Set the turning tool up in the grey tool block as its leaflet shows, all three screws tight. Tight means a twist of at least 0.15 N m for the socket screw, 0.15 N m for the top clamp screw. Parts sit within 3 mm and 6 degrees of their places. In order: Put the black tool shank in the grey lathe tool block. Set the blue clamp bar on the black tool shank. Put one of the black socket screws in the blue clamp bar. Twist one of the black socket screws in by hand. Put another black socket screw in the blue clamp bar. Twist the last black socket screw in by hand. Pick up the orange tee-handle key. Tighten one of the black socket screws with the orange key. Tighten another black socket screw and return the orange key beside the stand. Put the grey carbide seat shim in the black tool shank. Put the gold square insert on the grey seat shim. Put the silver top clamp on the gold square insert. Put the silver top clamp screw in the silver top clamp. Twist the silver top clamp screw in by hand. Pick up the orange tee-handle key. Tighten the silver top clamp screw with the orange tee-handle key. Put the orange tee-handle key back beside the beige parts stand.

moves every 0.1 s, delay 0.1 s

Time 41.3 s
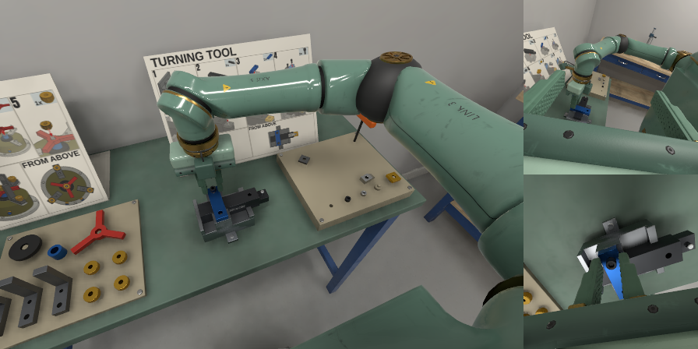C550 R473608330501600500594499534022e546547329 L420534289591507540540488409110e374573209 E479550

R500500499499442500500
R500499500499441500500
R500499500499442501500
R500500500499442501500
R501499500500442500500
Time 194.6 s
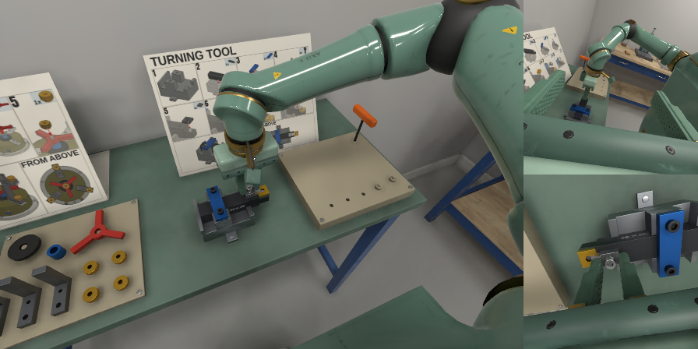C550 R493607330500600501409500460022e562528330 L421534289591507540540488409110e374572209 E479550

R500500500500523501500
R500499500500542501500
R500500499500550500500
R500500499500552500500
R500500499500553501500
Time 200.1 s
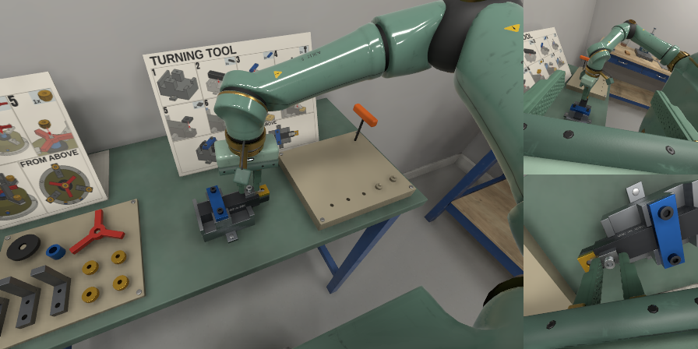C550 R493607330499600501405499468022e562527329 L421533289591507540540488409110e374572209 E479550

R501499500500488500500
R500499499500498500500
hold
R500500500500504500478
R500500500500523500500
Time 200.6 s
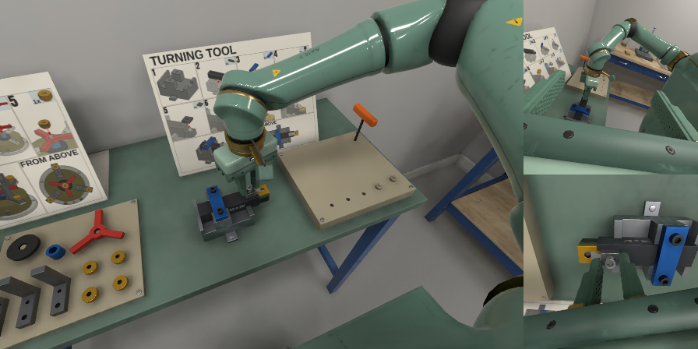C550 R493607330500600501419500441022e561526329 L421533289591507540540488409110e374572209 E479550

R501500500500544500500
R500500499500553500500
R500500499500554500500
R500500499500554500500
R500500499500555501500
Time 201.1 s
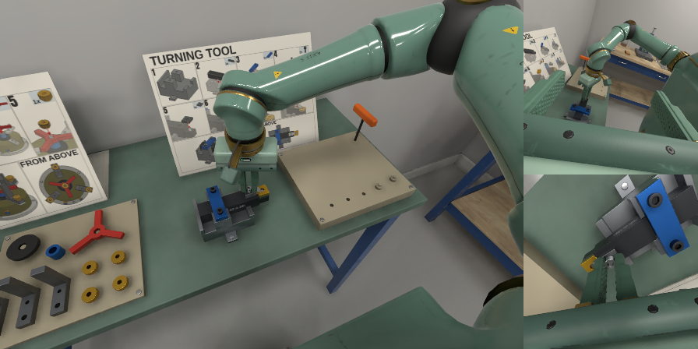C550 R493607330500600501401500512012e562529329 L421533289591508540540488409110e374572209 E479550

R499500499500554501500
R499500500500554500500
R499500500500554501500e503514500
R498500500501554501500
R498500500501555501500
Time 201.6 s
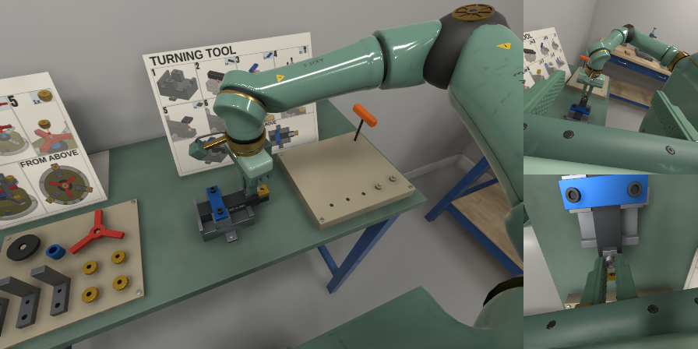C550 R494607330500600500459500591012e564535330 L421533289591507540540488409110e374572209 E479550

R498500501501555501500
R498500501500554501500
R498500501501554501500
R498500502501554501500
R498500502501554501500
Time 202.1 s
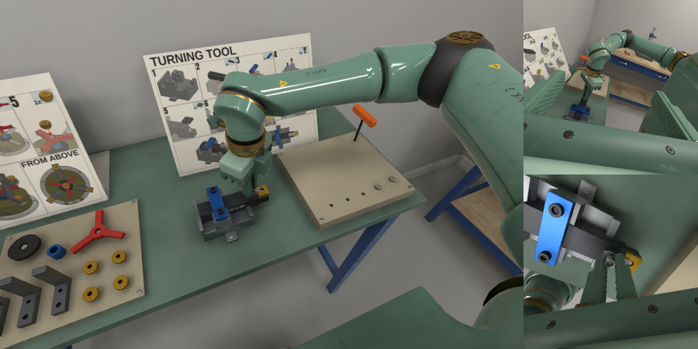C550 R493608329500600500557500582012e565541330 L421533289591507540540488409110e374572209 E479550

R499500502501554501500
R499500502501555501500
R499500503501555500500
R499500503501555500500
R500500503501554501500
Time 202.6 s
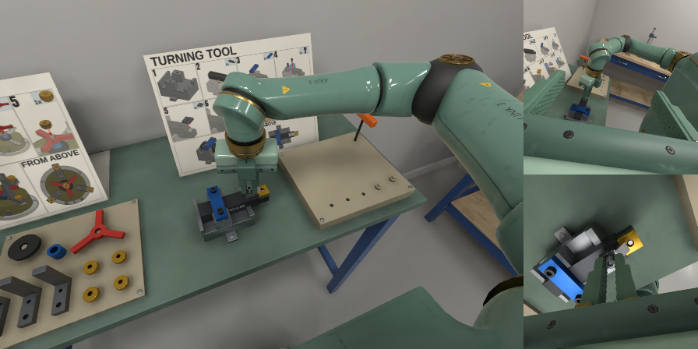C550 R493608329500600500600500493012e566548329 L421533289591507540540488409110e374572209 E479550

R500500503501554501500
R500500502501555500500
R501500502501554500500
R501500502501554500500
R501500502501551500500
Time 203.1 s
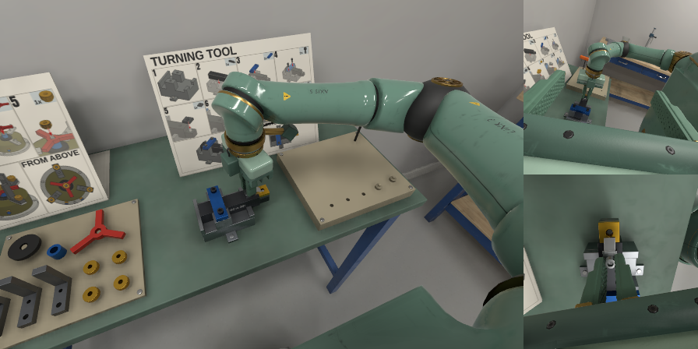C550 R493608329500600501545501411012e566556328 L421533289591507540540488409110e375572209 E479550

R501500502500531500500
R501500501500511500500
hold
hold
R501500501501475500510
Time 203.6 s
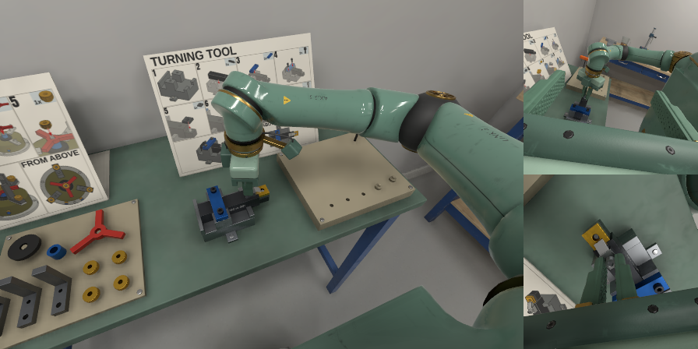C550 R493608330500600500498500400012e566560327 L421533289591507540540488409110e374572209 E479550

R501500501501450500500
R501500501500441500500e502487504
R501499500500441500500
R500499499500441500500
R500499499500441499500
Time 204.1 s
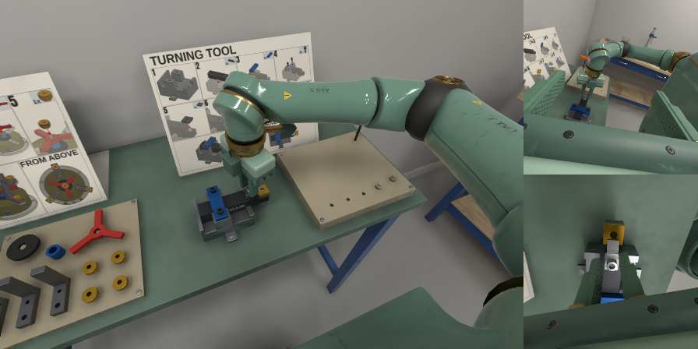C550 R493607330499600501571501430022e567554328 L421533289591507540540488409110e374572209 E479550

R500500500500441499500
R500499500500441500500
R500499500499441500500
R501499499500440500500
R500499499500441500500
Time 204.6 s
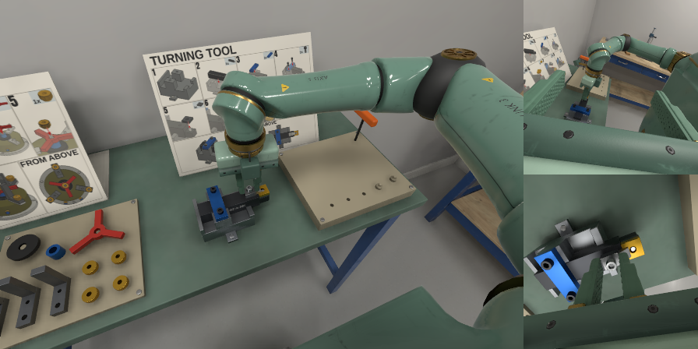C550 R493607330500600501594500533022e566545329 L421533289591507540540488409110e374572209 E479550

R500499500500441500500
R500500500500440500500
R500500499500441500500
R500499499500442500500
R500499500500441500500
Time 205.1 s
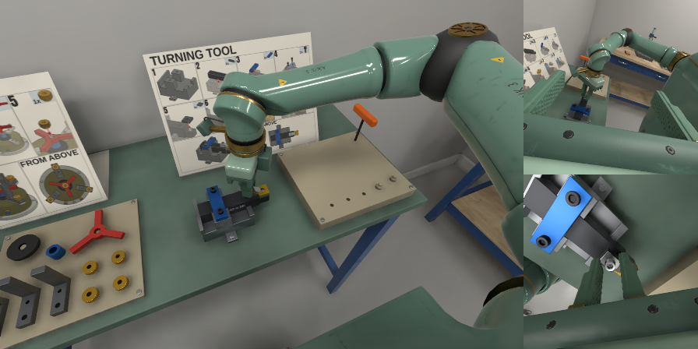C550 R493608330500600501511499599022e565538330 L421533289591507540540488409110e374572209 E479550

R500499500500441500500
R501499500500441499500
R501499500500441499500
R500500500500441500500
R500500500499441500500
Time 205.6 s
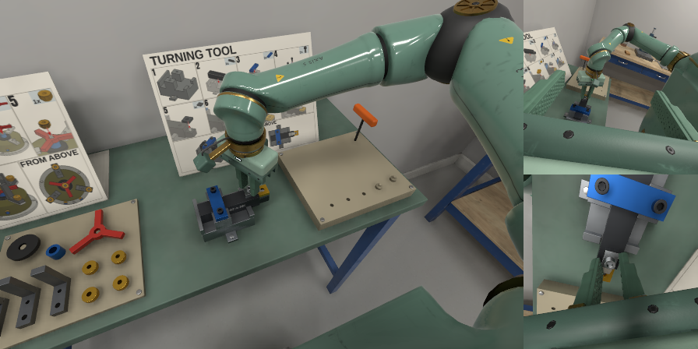C550 R493607330500600501415499553022e563531330 L421533289591507540540488409110e374572209 E479550

R500499499500441499500
R500499499500441499500
R500499500500445500500
R500499500500466500500
R501500500500488500500
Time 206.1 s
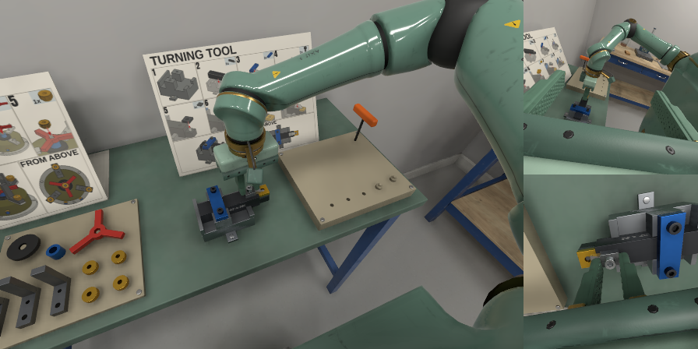C550 R493607330499600501414500449022e562526329 L421533289591507540540488409110e374572209 E479550

hold
hold
R500499499500524500478
R500499499500546500500
R500500500500555500500
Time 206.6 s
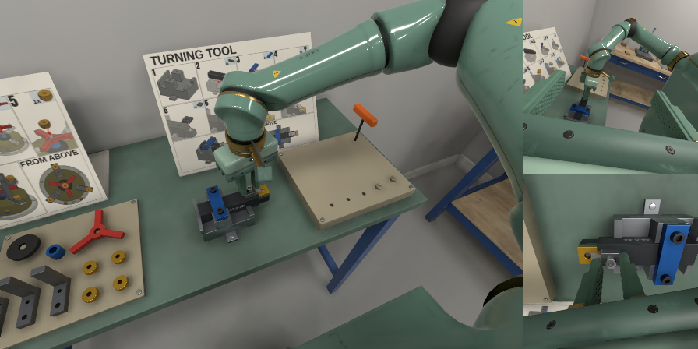C550 R493607330499600501413500451022e562526329 L421533289591507540540488409110e374572209 E479550

R500500500500555500500
R501500499500555500500
R501499500500554501500
R500500500500554501500
R499500500500554500500
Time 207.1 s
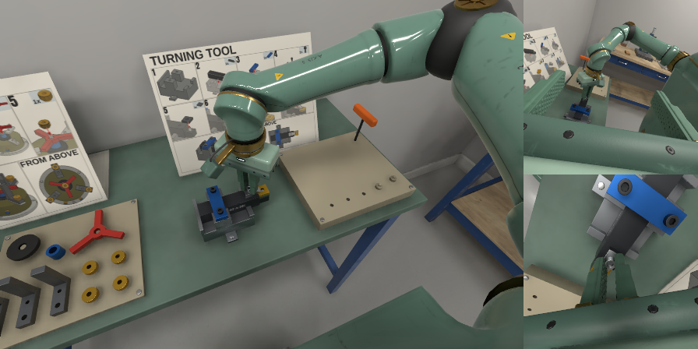C550 R493607330500600501409500541012e563531330 L421533289591507540540488409110e374572209 E479550

R499500500501554500500
R499500500501555500500
R499500501500555501500
R499500501500554501500e504516500
R499500501501554501500
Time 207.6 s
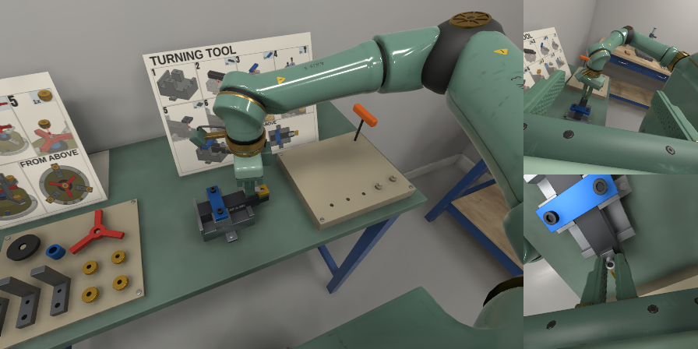C550 R493607329500600500498500600012e564536330 L421533289591507540540488409110e374572209 E479550

R499500501501555501500
R499500501501554501500
R499500502501554500500
R499500502501554500500
R499500502501555500500
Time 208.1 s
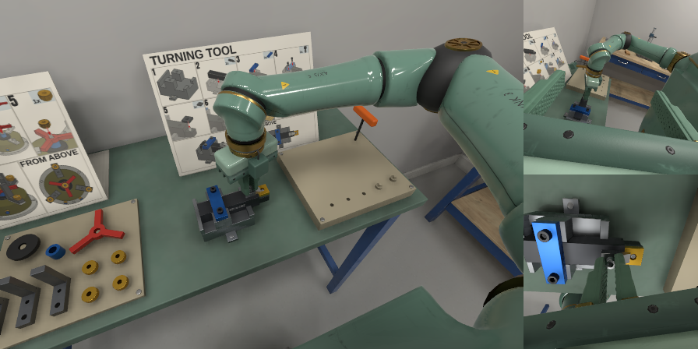C550 R493607329500600500585500553012e566543330 L421533288591507540540488409110e374572209 E479550

R499500502501555501500
R500500502501554501500
R500500502501554500500
R500500502501555500500
R500500502501555501500
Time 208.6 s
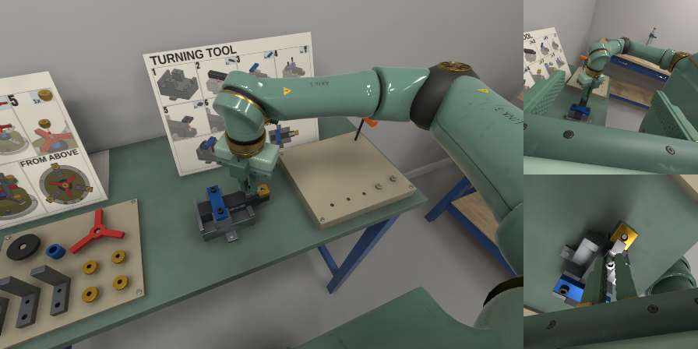C550 R493607329500600500589500455012e566551329 L421533289591507540540488409110e374572209 E479550

R500500502501554501500
R500500502500554500500
R501500501500551500500
R501500501501532500500
hold
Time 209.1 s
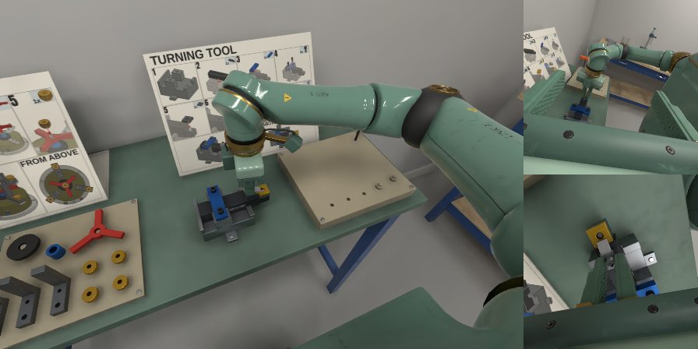C550 R493607329500600500508500400012e566558327 L421533288591507540540488409110e374572209 E479550

hold
R501500501500500500500
hold
R501500500
hold
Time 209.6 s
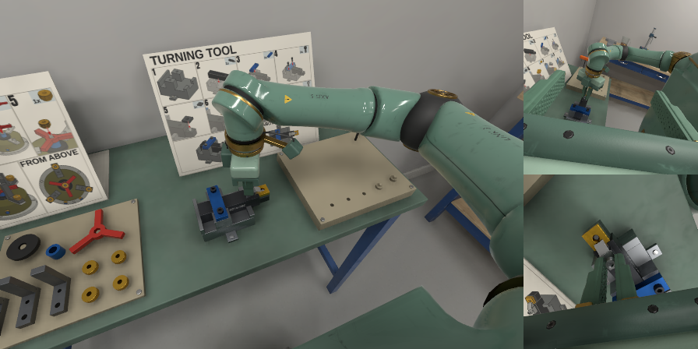C550 R493607329500600500498500400012e566559327 L421533288591507540540488409110e374572209 E479550

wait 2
R501500501500475500510
R501500501500450500500
R501500500501440500500
R500499499501440500500
R500499500500441500500
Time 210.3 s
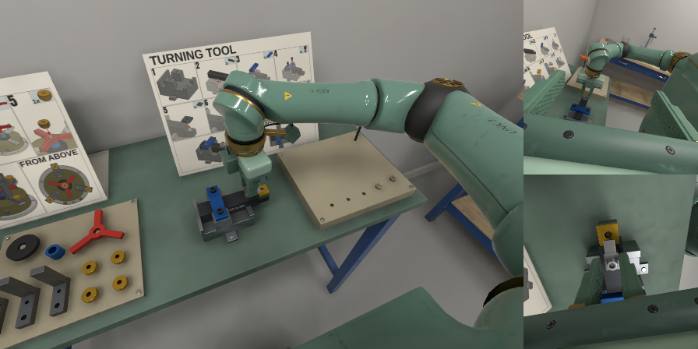C550 R493608329499600501555501416022e567554328 L421533288591507540540488409110e374572209 E479550

R500499500500441499500
R500499500500442499500
R500499500500441500500
R500499500500441500500
R500499499500441500500
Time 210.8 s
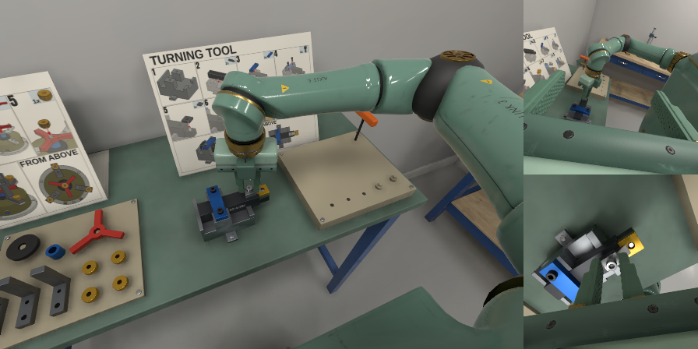C550 R493607330500600501599500513022e566546329 L421533288591507540540488409110e374572209 E479550

R500500499499441500500
R500500500499442500500
R500499500500441500500
R500499499500440500500
R501499499500441500500
